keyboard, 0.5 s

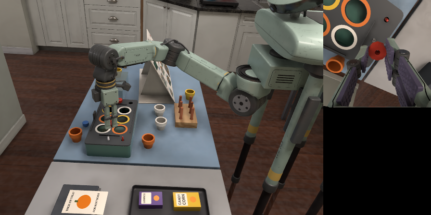R -161 552 727, 0 100 0, 50 0 -86, 27. Base. Camera 710, 3 55 83, 100 -5 0

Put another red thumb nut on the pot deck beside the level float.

> x6 B 13 -3 0.0
